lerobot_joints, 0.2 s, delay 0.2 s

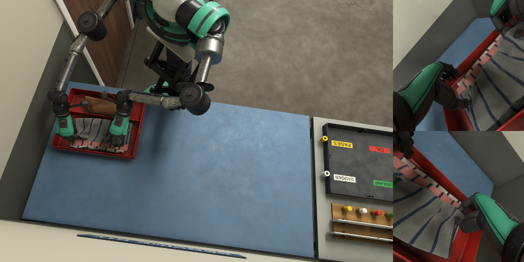R joints 76 0 -90 23 97 -46 -27, 655 -24 872, -8 -7 -99, 72 69 -10, 0, tips 14 45 121, 21 54 125, 4 56 124, -12 51 122, -28 53 109. L joints 87 35 -114 101 32 -75 109, 530 137 889, 12 7 -99, -92 -37 -14, 62, tips 15 -8 125, 21 -87 126, 4 -85 125, -13 -86 122, -27 -86 110. Torso joints 327. Base. Camera 652 630 2083, -31 -19 -93, -67 74 7
{"right_j1.pos": 76.2, "right_j2.pos": 0.4, "right_j3.pos": -89.6, "right_j4.pos": 23.4, "right_j5.pos": 96.9, "right_j6.pos": -46.2, "right_j7.pos": -26.8, "right_grip.pos": 0, "right_thumb_x.pos": 14.0, "right_thumb_y.pos": 44.7, "right_thumb_z.pos": 121.3, "right_index_x.pos": 21.5, "right_index_y.pos": 53.9, "right_index_z.pos": 124.9, "right_middle_x.pos": 4.1, "right_middle_y.pos": 55.6, "right_middle_z.pos": 123.7, "right_ring_x.pos": -12.5, "right_ring_y.pos": 51.3, "right_ring_z.pos": 121.6, "right_little_x.pos": -27.7, "right_little_y.pos": 52.7, "right_little_z.pos": 109.5, "left_j1.pos": 87.3, "left_j2.pos": 34.8, "left_j3.pos": -113.7, "left_j4.pos": 101.5, "left_j5.pos": 32.4, "left_j6.pos": -74.6, "left_j7.pos": 109.2, "left_grip.pos": 65, "left_thumb_x.pos": 15.1, "left_thumb_y.pos": -8.5, "left_thumb_z.pos": 124.7, "left_index_x.pos": 21.1, "left_index_y.pos": -86.6, "left_index_z.pos": 125.5, "left_middle_x.pos": 4.0, "left_middle_y.pos": -85.3, "left_middle_z.pos": 125.4, "left_ring_x.pos": -12.8, "left_ring_y.pos": -86.1, "left_ring_z.pos": 122.0, "left_little_x.pos": -27.1, "left_little_y.pos": -85.9, "left_little_z.pos": 109.5, "t1.pos": 327.1, "forward.pos": 0.0, "left.pos": 0.0, "turn_left.pos": 0.0}

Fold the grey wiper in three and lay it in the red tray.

{"right_j1.pos": 76.2, "right_j2.pos": 0.3, "right_j3.pos": -89.5, "right_j4.pos": 23.2, "right_j5.pos": 97.0, "right_j6.pos": -46.3, "right_j7.pos": -26.9, "right_grip.pos": 0, "right_thumb_x.pos": 17.2, "right_thumb_y.pos": 55.5, "right_thumb_z.pos": 116.7, "right_index_x.pos": 20.4, "right_index_y.pos": 44.8, "right_index_z.pos": 121.2, "right_middle_x.pos": 4.3, "right_middle_y.pos": 53.8, "right_middle_z.pos": 122.7, "right_ring_x.pos": -12.5, "right_ring_y.pos": 51.2, "right_ring_z.pos": 121.7, "right_little_x.pos": -27.7, "right_little_y.pos": 52.7, "right_little_z.pos": 109.5, "left_j1.pos": 87.0, "left_j2.pos": 34.7, "left_j3.pos": -112.6, "left_j4.pos": 100.2, "left_j5.pos": 35.2, "left_j6.pos": -73.4, "left_j7.pos": 107.9, "left_grip.pos": 50, "left_thumb_x.pos": 15.1, "left_thumb_y.pos": -15.7, "left_thumb_z.pos": 124.7, "left_index_x.pos": 21.1, "left_index_y.pos": -77.7, "left_index_z.pos": 125.6, "left_middle_x.pos": 4.0, "left_middle_y.pos": -77.8, "left_middle_z.pos": 125.4, "left_ring_x.pos": -12.6, "left_ring_y.pos": -77.9, "left_ring_z.pos": 122.0, "left_little_x.pos": -27.4, "left_little_y.pos": -81.2, "left_little_z.pos": 109.6, "t1.pos": 327.1, "forward.pos": 0.0, "left.pos": 0.0, "turn_left.pos": 0.0}
